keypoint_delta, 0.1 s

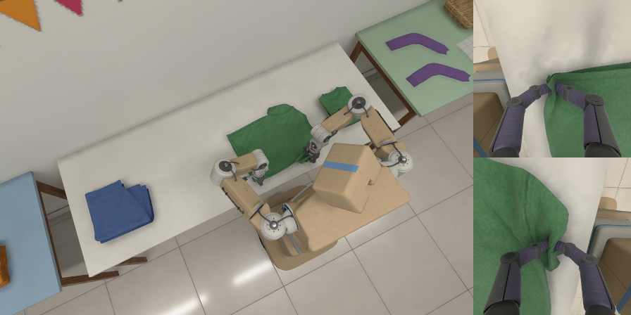R 371 1497 515, 0 100 0, 43 1 -90, 3, tips 0 -12 143, 0 8 143. L 80 1499 390, 0 100 0, -43 0 90, 2, tips 0 12 143, 0 -7 142. Base. Camera 1512, -2 94 33, 100 2 0

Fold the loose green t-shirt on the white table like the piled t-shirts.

R500502500498500505502500495t500499501i500504503 L500502500497500506503500493t500503502i500495503 B500500500
